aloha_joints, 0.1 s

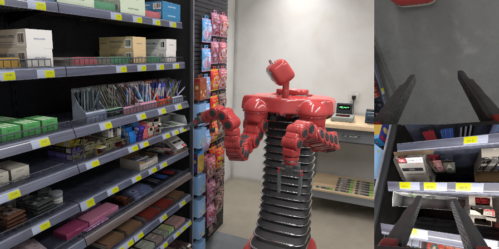R joints 10 25 -8 25 -108 -39 8, 427 -475 213, -23 -85 -47, 97 -26 1, 55. L joints 47 37 -29 4 21 -39 19, 655 169 9, 0 0 -100, 0 100 0, 80. Torso joints 477. Camera 2225 482 633, -86 -47 -20, -48 88 0
[0.824, 0.651, -0.508, 0.078, 0.368, -0.687, 0.339, 1.00, 0.171, 0.440, -0.143, 0.428, -1.881, -0.678, 0.142, 0.69, 0.477]

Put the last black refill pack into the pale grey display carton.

[0.823, 0.651, -0.507, 0.078, 0.369, -0.688, 0.339, 1.00, 0.205, 0.450, -0.196, 0.416, -1.942, -0.686, 0.156, 0.69, 0.477]
